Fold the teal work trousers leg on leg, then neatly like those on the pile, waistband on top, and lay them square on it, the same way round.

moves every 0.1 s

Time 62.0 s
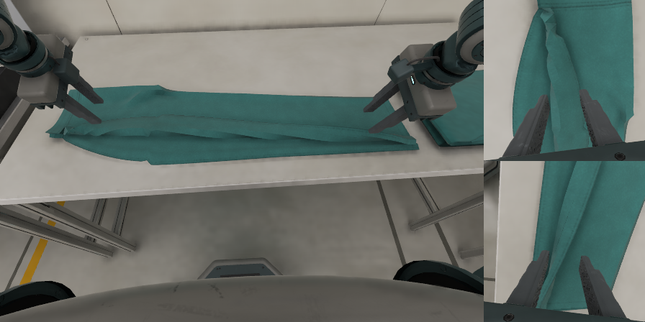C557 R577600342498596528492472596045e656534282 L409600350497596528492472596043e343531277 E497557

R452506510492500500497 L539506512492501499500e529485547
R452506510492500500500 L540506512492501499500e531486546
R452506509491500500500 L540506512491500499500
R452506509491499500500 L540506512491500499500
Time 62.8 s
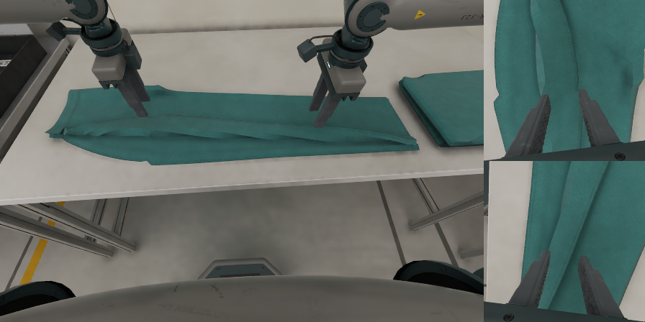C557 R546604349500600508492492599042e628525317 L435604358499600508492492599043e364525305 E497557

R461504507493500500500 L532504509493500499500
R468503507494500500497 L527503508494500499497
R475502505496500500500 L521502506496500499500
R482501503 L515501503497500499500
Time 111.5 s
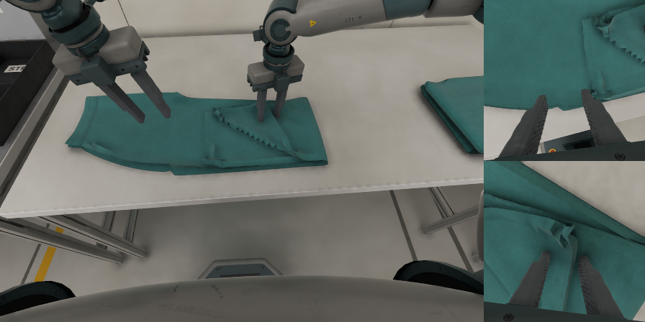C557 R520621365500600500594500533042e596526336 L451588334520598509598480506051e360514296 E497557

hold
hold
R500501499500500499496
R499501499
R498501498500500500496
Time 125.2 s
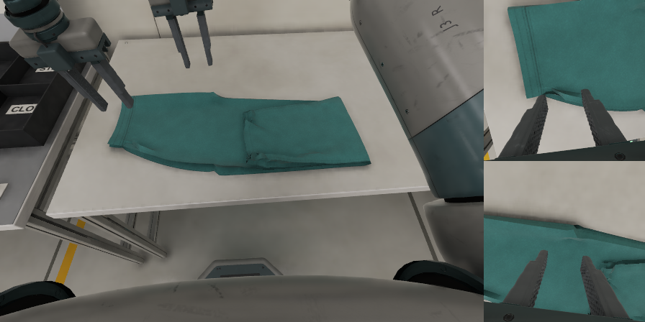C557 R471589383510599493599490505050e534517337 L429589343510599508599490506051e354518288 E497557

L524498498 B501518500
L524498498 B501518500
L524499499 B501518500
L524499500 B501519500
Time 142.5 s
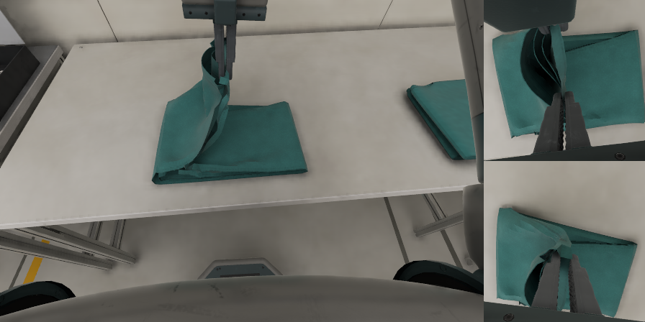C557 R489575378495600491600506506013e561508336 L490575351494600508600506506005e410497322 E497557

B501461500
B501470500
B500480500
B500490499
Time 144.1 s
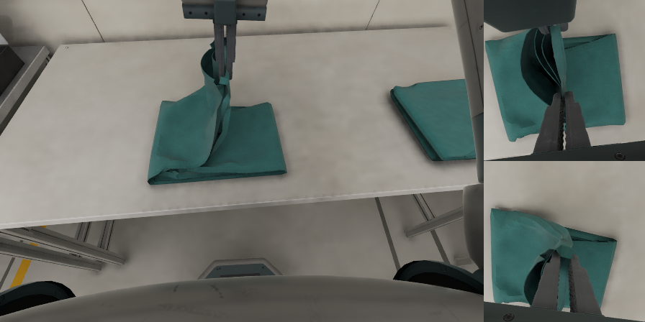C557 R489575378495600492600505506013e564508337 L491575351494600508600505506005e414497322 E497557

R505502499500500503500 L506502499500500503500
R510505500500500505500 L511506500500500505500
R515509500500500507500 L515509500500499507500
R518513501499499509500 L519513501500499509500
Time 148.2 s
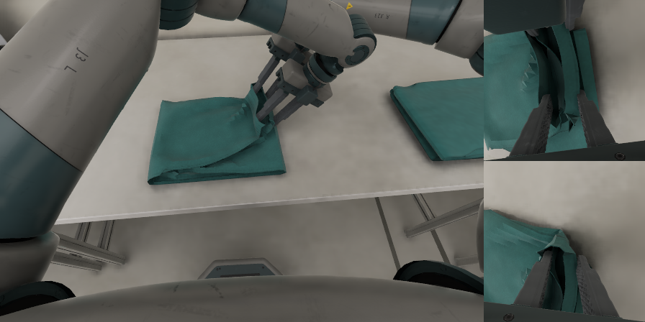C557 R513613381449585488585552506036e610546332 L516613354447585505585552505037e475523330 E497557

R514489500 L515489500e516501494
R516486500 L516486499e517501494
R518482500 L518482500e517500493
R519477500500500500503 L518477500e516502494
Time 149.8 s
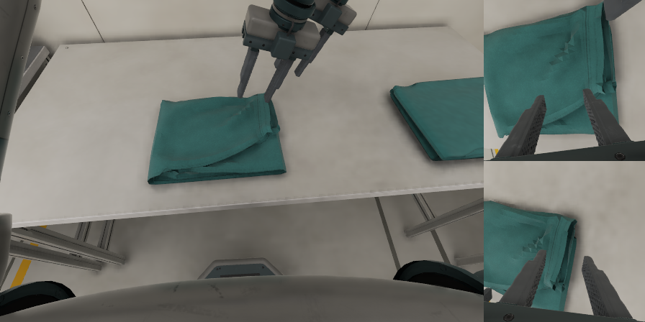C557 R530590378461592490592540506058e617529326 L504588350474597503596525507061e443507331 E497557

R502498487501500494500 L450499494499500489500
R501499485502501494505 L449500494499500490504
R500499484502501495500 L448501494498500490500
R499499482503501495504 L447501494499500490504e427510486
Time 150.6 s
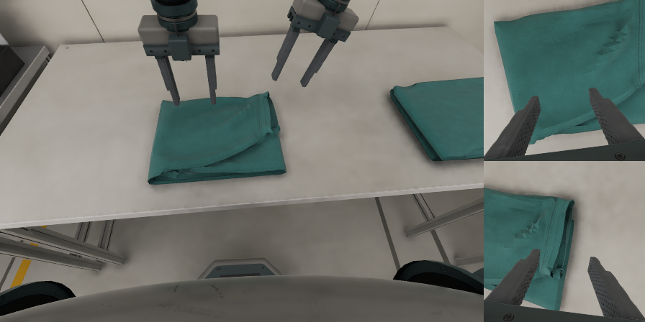C557 R530591367472596495596528507076e619523323 L470589347499600502600501506077e393512322 E497557

R493499475502501495500 L443502494499500490500
R492499474502501495503 L444503495499500491500
R491500475502500495500 L450502495500500492500
R492499478502500496500 L457503496500500493503
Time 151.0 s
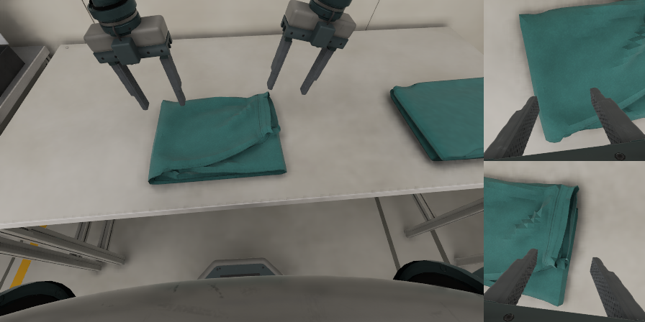C557 R527591359478598498597522507079e619520323 L452590345510599501599490506080e371519309 E497557

R493499482501500497500 L468502496500500494500
R495499487 L476501497
R497500492500500499500 L487500498
hold
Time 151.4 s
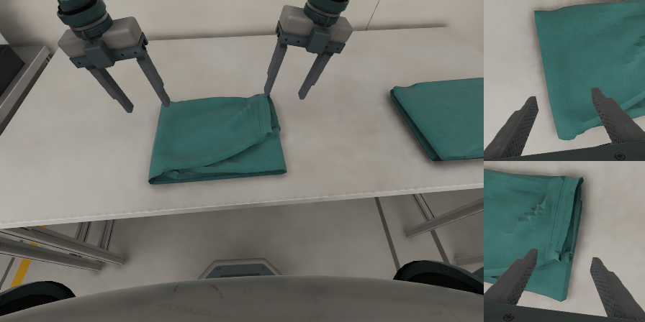C557 R525591355480598499598520507079e617518323 L444591345515599501599485506080e361524302 E497557

hold
R501499499 L500499499500500500500
L500499499
hold
hold
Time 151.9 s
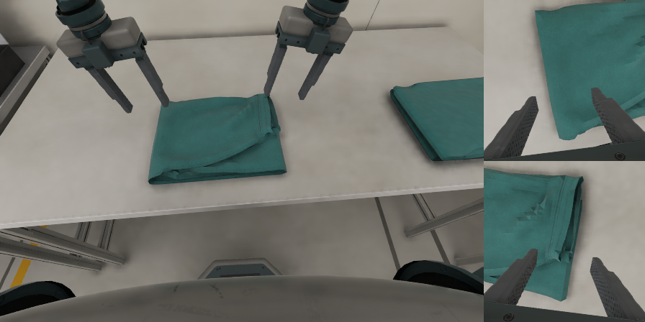C557 R525591355480598499598520507079e617518323 L444591345515599501599485506080e361524301 E497557

hold
R501499499
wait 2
R499502499 L500502499
R497506500500500500497 L500506498500500499494
R494513500e495503505 L500512497500500498500
R492518501500500501496 L500518496500500497495
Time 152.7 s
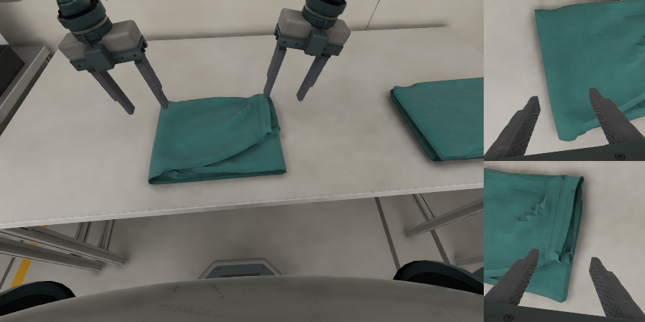C557 R525592355480598499598520507076e616519324 L444593345515599501599485506074e360525301 E497557

R491521501 L500522495500500496500
R491524501500500501497 L500524495500500496495
R492525501 L500525495500500496500e493515496
R493525500500500501497 L501525496501500496497
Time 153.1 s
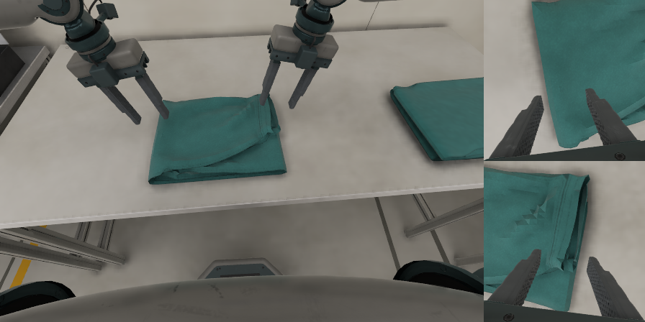C557 R522600356479598498598521507069e614522326 L444601343520598501598480506064e358530300 E497557

R495525500 L501526497
R497525499 L501525498501499497500
R499526499501500501500 L501525499
R500526499 L500525499
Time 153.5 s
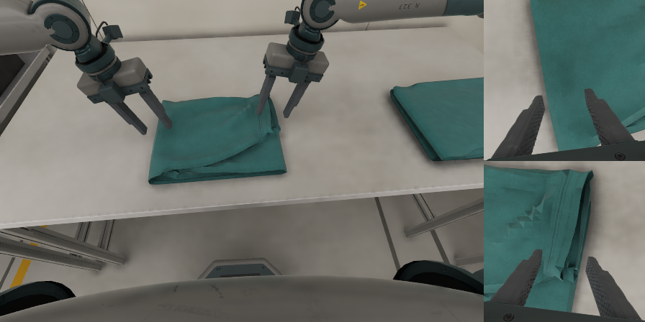C557 R520609356479598498597521507066e613527328 L444609343523597502597477507061e356535299 E497557

R501526499 L500525499
R501524499 L501523499
R500519499500500500500 L501519499
R500514499 L501513499
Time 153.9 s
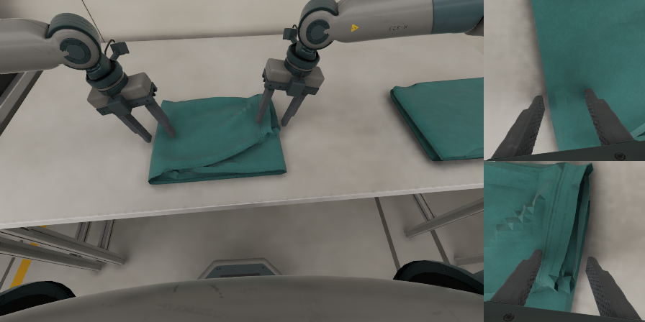C557 R520617356478598499597522507066e613532329 L444617343523597502597477507061e356540299 E497557

L500507499
hold
hold
hold
R501500499
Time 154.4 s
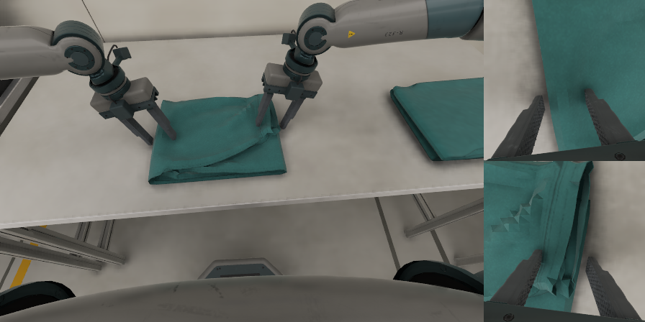C557 R520619356478598499597522507066e613533330 L444619343523597502597477507061e356541299 E497557

L501500499
R500501499 L501501499
hold
R499501499 L501501499
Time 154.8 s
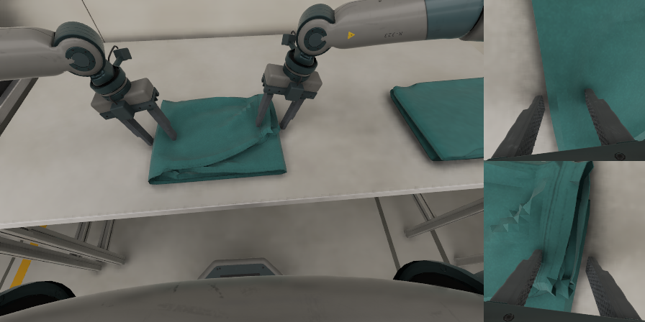C557 R520620356478598499597522507066e613533330 L444620343523597502597477507061e356541299 E497557

R500501499
R500501499 L501501499
R500502499
L501501499
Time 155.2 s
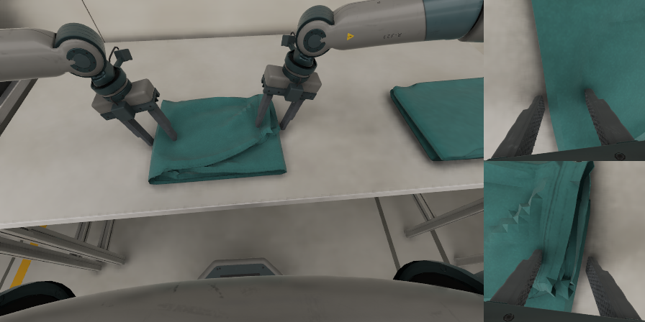C557 R520620356478598499597522507066e613533330 L445620343523597502597477507061e356541300 E497557

R500502499
hold
R500501499 L501501500
hold
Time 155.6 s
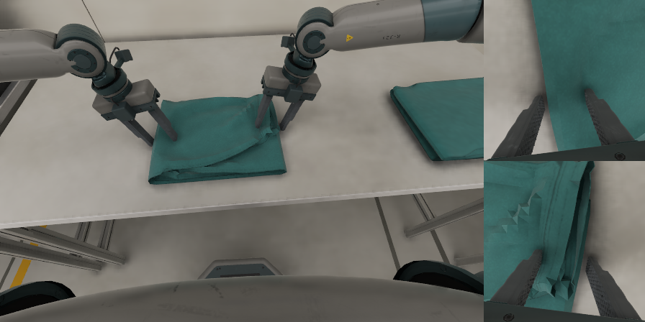C557 R520621356478598499597522507066e613534330 L445621343523597502597477507061e356541300 E497557

R500501499
L500500499
hold
hold
R500500499
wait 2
L501500499
L501501499
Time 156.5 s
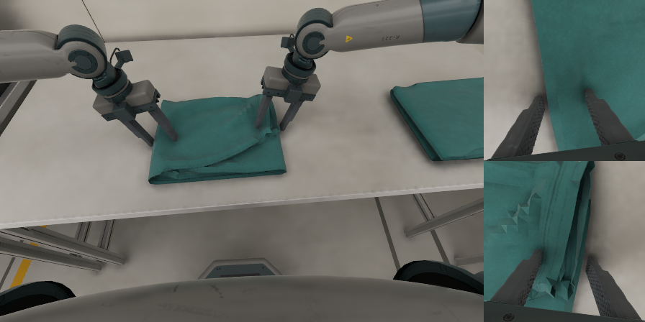C557 R520621356478598499597522507066e612534330 L445621343523597502597477507061e356542300 E497557

R500501500
hold
hold
L501501499
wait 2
R499501499500500501495 L501501499500500499495
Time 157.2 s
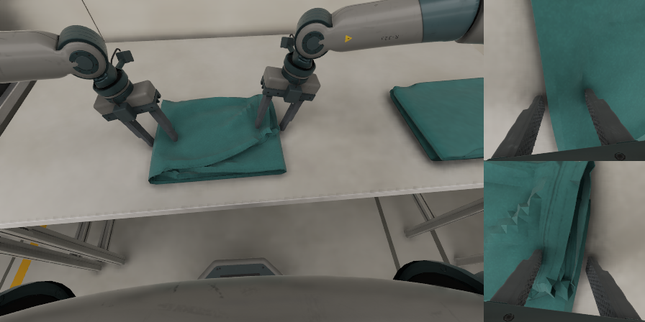C557 R520621356478598498597522507066e612534330 L445621343523597502597477507061e356542300 E497557

R498501499500500502500 L503501499500500498500
R497501499500500503494 L504501499500500497491
R496501499500500503500 L504500500500500496500
R496500499500500504494 L504500500500500496495
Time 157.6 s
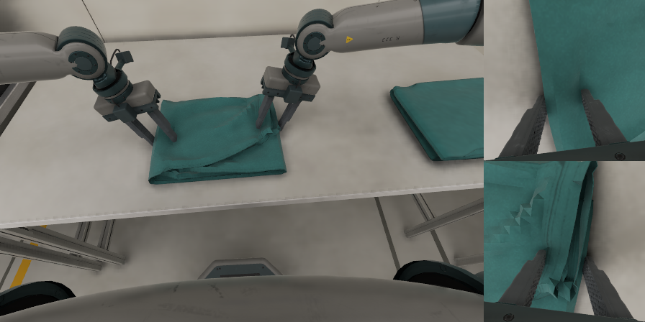C557 R519621356476597498597524507055e613535330 L445621343525597502596475507051e356543300 E497557

R496500499500500504500 L505500500500500495500
R496500499500500505494 L505500500500500495494
R496500499500500505500 L505500500501500494500
R496501499499500506494 L504499499501500494494
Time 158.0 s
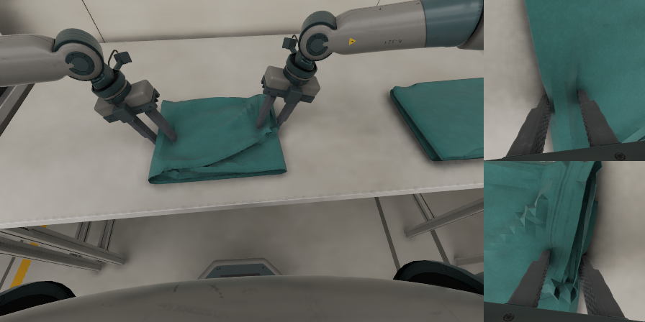C557 R518621356471596498595529507044e615537329 L447621343531595502595469507041e354544298 E497557

R496500499499500506500 L505500499501500493500
R496501499499500507494 L505500499500500493495
R496500499500500508500 L505499500501500491500
R496500498500500509494 L505499500501500490493
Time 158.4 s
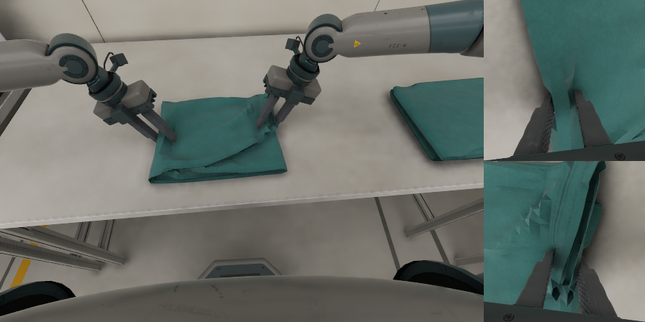C557 R516621356464593497593536507033e618540328 L448621343538592503592462507032e352546295 E497557

R496500499499500510500 L505499500501500488500
R496500498499500513492 L504500499501500487495
R496500499499500515500 L504499500501500486500
R497500499499500514493 L504499500501500488494
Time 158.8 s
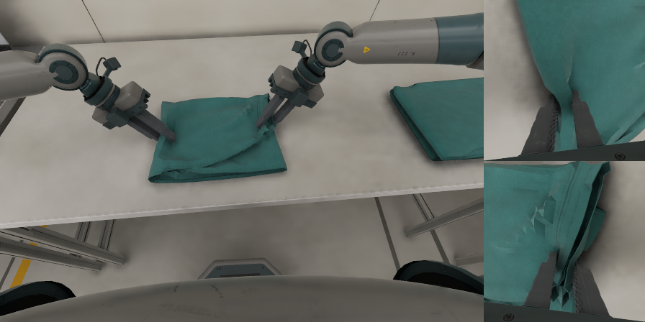C557 R515621356452588497587548506023e624545324 L449621343551586503586449506021e348550290 E497557

R497499499499500510500 L504499500
R497500499499500506492 L503498500501500497494
R498500499 L502499499500500499500
hold
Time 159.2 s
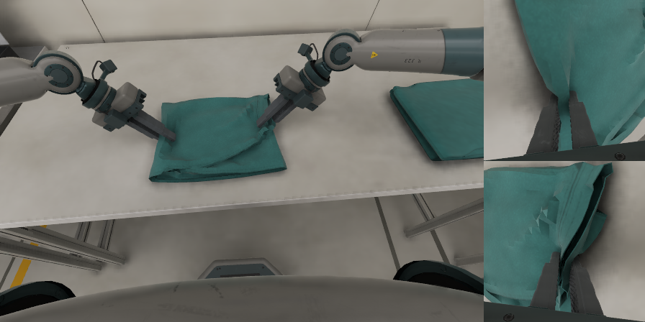C557 R514620356444583496582556506015e627549322 L450621344556583504582444506014e347552288 E497557

R500501499
R500501499500500500493 L501500499500500500493
hold
hold
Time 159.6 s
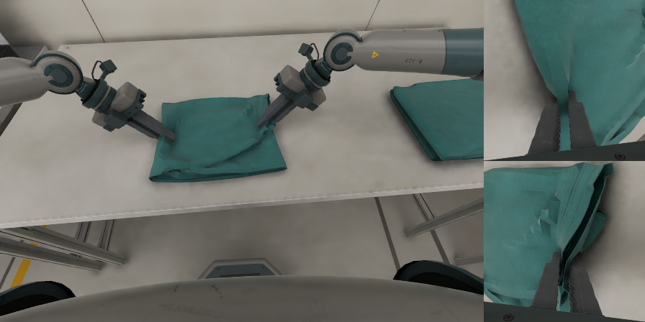C557 R514620356443582496582557506013e627549322 L450621343556582504582443506012e347552288 E497557

R501502499
R501502499500501499493 L501501499500500500494
hold
hold
R501502499
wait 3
L500500499
hold
L501501499
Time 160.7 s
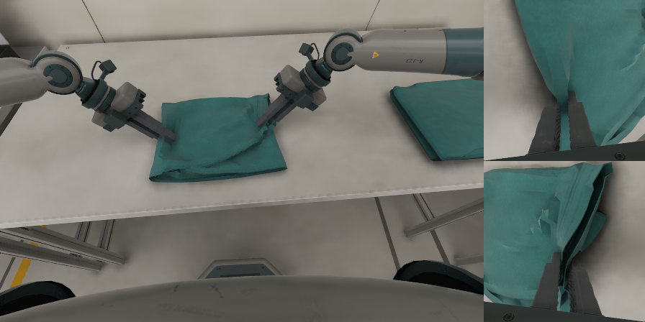C557 R514620356443582497582557506012e627549321 L450621343557582504582443506011e347552287 E497557

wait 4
R501500499 L501499499
R501497499 L501496499
R501493499 L501492499
R501490499 L500489499
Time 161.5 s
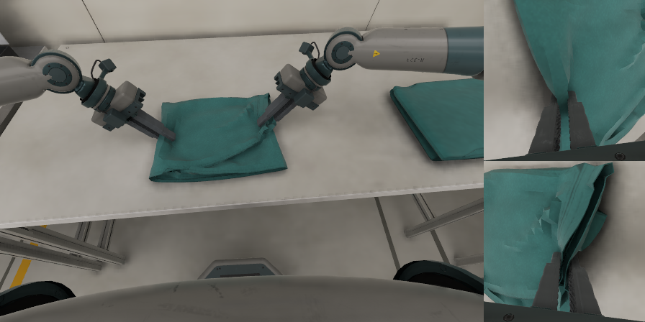C557 R514619356444583497582556506012e627548321 L450620343557582504582443506011e347552287 E497557

R501487499 L500486499
R501485499 L500484499
R501484499 L500483499
R501484499 L500483499
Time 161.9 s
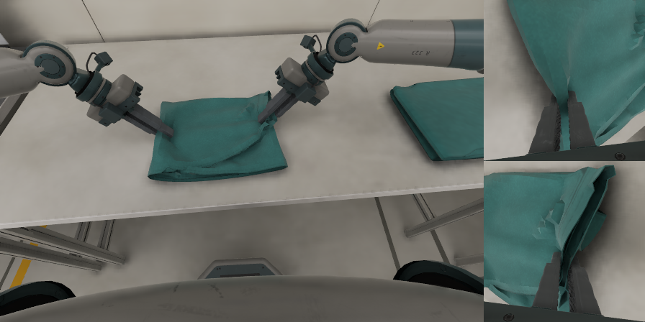C557 R514615356444583496583556505012e628546321 L450615343556583504582444506011e347550287 E497557

R501485499 L500484499
R501485499 L500484499
R501485499 L500484499
R501485499 L500484499
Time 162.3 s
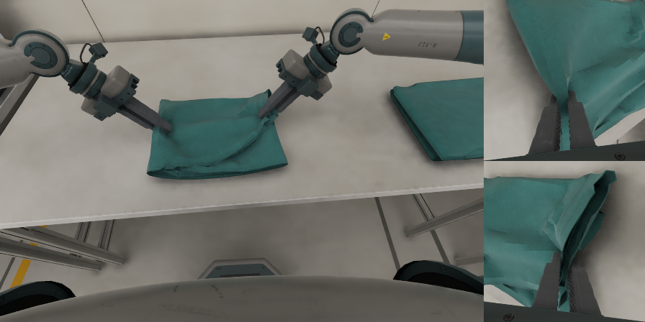C557 R514610356444583496583556505012e628544320 L450610343556582504582443506011e347549286 E497557

R501487499 L500486499
R501490499 L500489499
hold
R501496499
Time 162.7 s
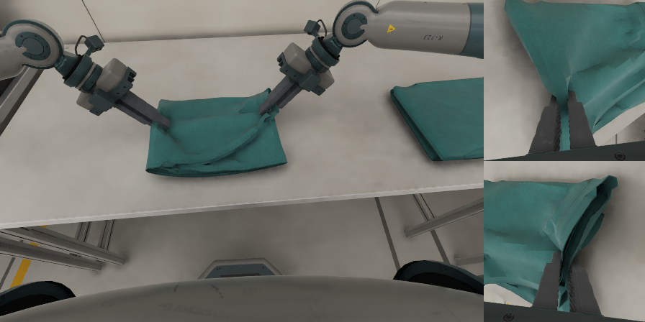C557 R514607355444583496583556505012e628542320 L450607343556582504582443506011e346547286 E497557

hold
hold
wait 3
R501495500 L500495499
R501491500 L500491499
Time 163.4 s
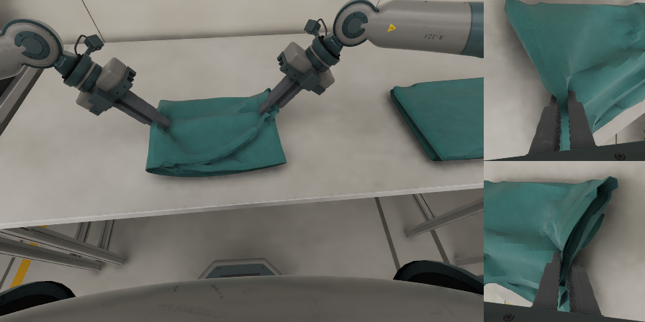C557 R514607355444583496583556505012e628542320 L450607343556582504582443506011e346547286 E497557

R501485499 L499484499
R502480499 L499480498
R502476499 L499476498e501487500
R502474499e500487498 L499474498e501488501
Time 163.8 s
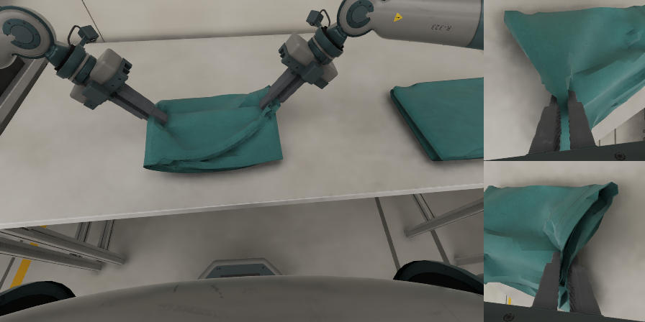C557 R514601356444583497583556506012e628540320 L450601343557582504582443506011e346545286 E497557

R502474499 L499473499e501489501
R502473499 L499473499e502490502
R502473499 L499474499
R502473499 L499474499
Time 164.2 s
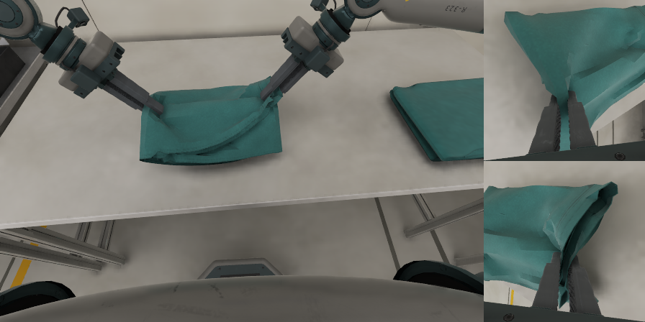C557 R515593356444583496583556506012e628536319 L450593343556582504582443506011e347542286 E497557

R502473499 L499473499
R502474499 L498474499
R502479499 L498478499
R502484499 L499483499
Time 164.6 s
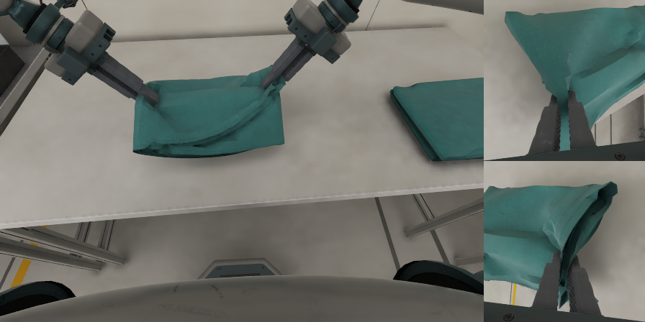C557 R515585355444583496582556505012e628532318 L450585343557582504582443506011e347539286 E497557

R502490500
hold
L499497499
R502498499500500500500
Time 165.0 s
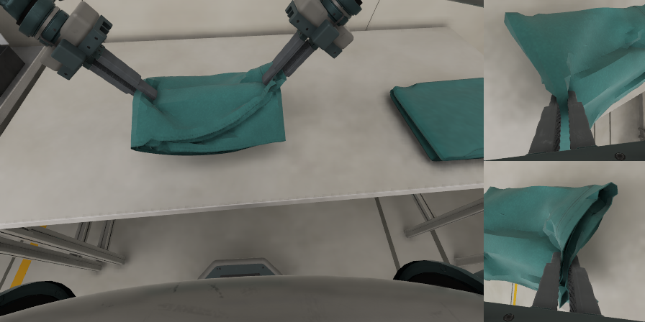C557 R515583356444583496582556506012e628531318 L450583343557582504582443506011e347538286 E497557

hold
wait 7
R502496499 L499496498
R502494500 L499494498
R502491500500499500500 L499490498
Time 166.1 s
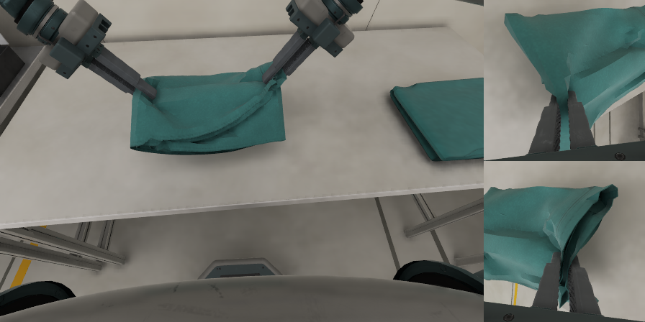C557 R515582356444582496582557506012e628531318 L450582343557582504582443506011e347538286 E497557

R502489500 L499488498500499500500
R502487501500498500500 L499487497
R502487501 L499487497500498500500
R501488501 L499488497
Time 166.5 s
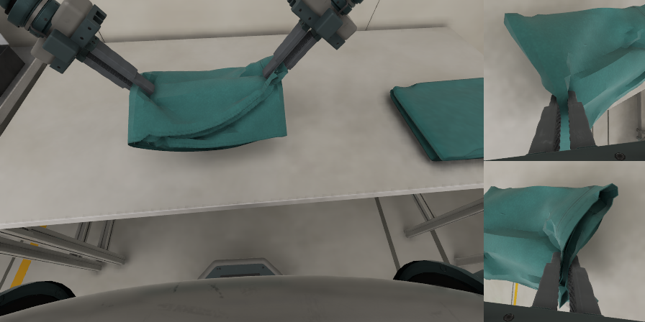C557 R515579356443582495582557507012e627530319 L450579343557582505582443507011e347536285 E497557

R501490500 L499490497
R502493500 L499493498
hold
hold
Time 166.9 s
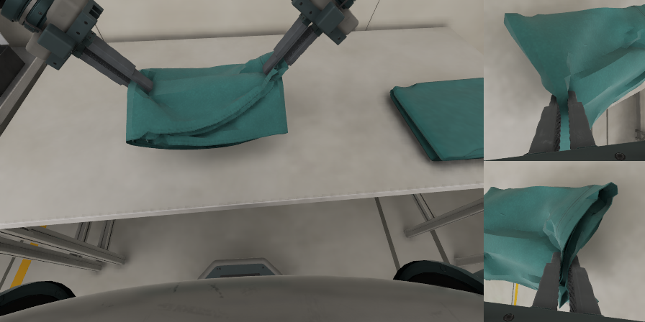C557 R515577356443582495582557507012e627529319 L450577342557582505582443507011e347536285 E497557

hold
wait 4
B500497500
B500491500
B501484500
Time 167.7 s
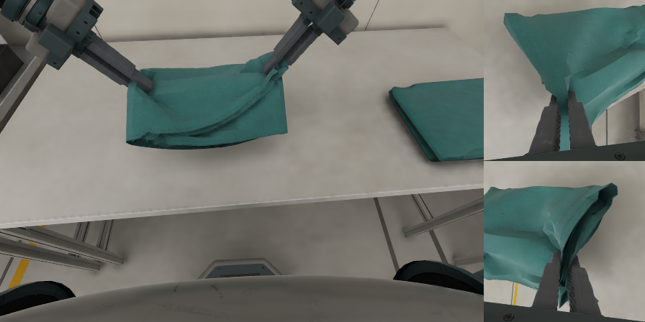C557 R515577356444582495582557507012e627529319 L450577342557582505582443507011e347536285 E497557

B501477500
B501471500
B501464500
B501458500
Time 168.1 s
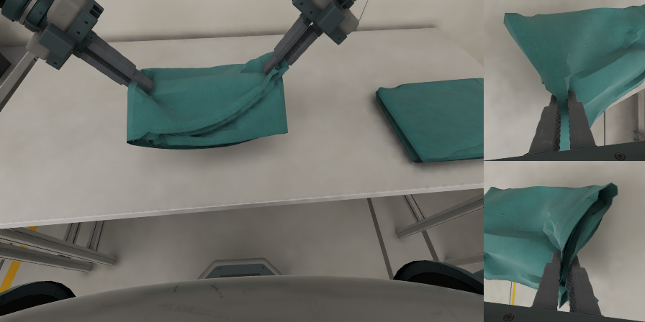C557 R515577356443582495582557507012e626529318 L450577342557582505582443507011e345536285 E497557

B501453500
B502448500
B502443500
B502438500
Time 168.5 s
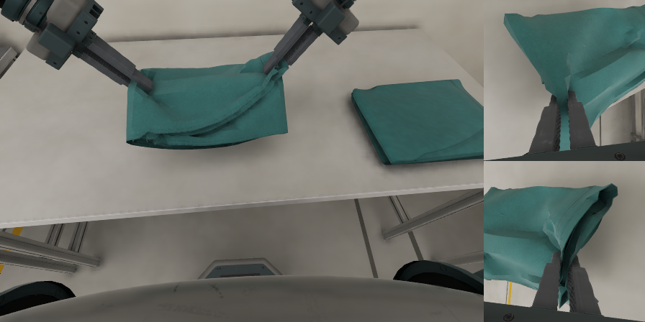C557 R515577356443582495582557507012e624529318 L450577342557582505582443507011e344536285 E497557

B502434500
B502430500
B502428500
B502425500
